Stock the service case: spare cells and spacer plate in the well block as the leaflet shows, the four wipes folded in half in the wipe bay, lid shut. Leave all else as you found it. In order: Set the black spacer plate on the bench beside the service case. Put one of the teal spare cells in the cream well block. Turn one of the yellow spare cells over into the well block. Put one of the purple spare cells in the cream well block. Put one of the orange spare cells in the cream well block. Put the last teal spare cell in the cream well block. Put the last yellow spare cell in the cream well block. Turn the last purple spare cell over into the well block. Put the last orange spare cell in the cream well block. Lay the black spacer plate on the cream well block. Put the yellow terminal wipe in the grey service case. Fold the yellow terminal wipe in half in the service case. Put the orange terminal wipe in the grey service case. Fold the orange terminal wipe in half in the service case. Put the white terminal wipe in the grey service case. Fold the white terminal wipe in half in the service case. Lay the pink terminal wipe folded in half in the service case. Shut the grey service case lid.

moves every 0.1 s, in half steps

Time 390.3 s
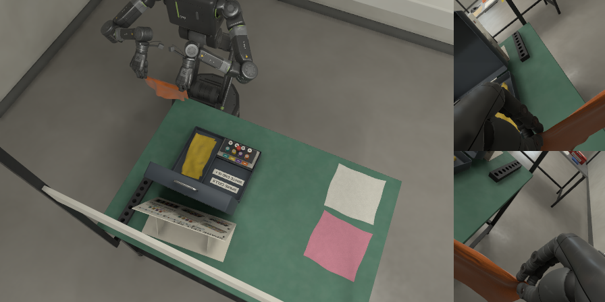C563 R393886559500600499464498407000t517539624i525552626m506552625r489543556l478542551e344873623 L445886539495600501535501594000t517465624i525452625m507453625r490457556l478458551e527872554

B515461554
B517457559
B519453564
B521450569
B522448572
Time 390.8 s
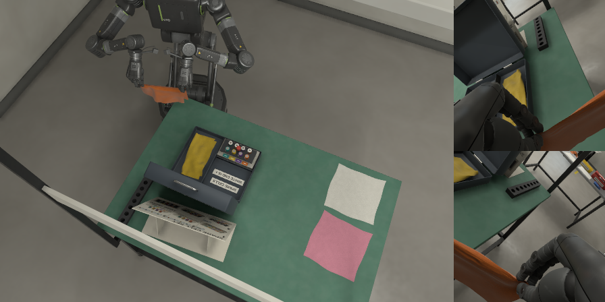C563 R391886545500600498487498401000t517539624i525552626m506551625r489543556l478542551e327873595 L446886538495600499512501599000t517465624i525452625m507453625r490457556l478458551e522872571

B523445575
B524443579
B525442581
B525441582
B525440582
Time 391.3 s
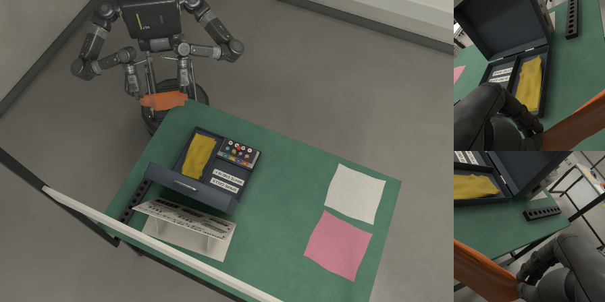C563 R392886526500600499517498401000t517539624i525552626m506551625r489543556l478542551e316873555 L446886536495600498482501598000t517465624i525452625m507453625r490457556l478458551e509872591

B525441582
B526440583
B525442581
B524442580
B523445576
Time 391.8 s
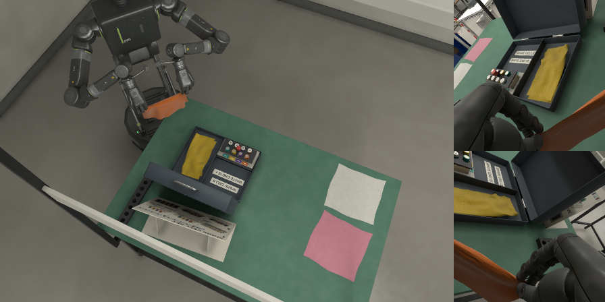C563 R399886507501600499547499412000t517539624i525552626m506551625r489543556l478542551e318873512 L448886533496600497452501588000t517465624i525452625m507453625r490457556l478458551e491872606

B522447573
B522449571
B520453566
B518455562
B516459556
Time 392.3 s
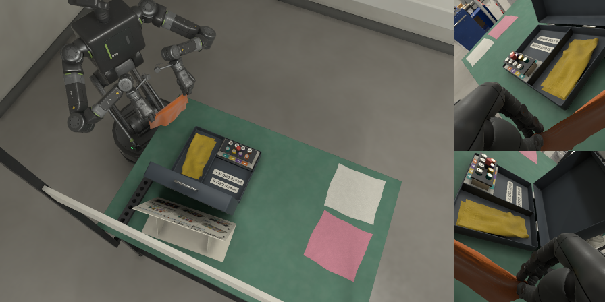C563 R409886494501600499568499427000t517539624i525552626m506551625r489543556l478542551e330873478 L450886532497600496431501572000t517465624i525452625m507453625r490457556l478458551e472872613

B514463550
B513467545
B511471539
B509476532
B507481526
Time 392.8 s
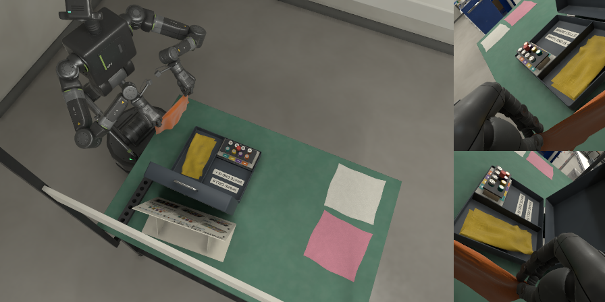C563 R417886487501600499579499438000t517539624i525552626m506551625r489543556l478542551e342873458 L451886531498600496421501561000t517465624i525452625m507453625r490457556l478458551e460872615

B505487519
B503492512
hold
hold
hold
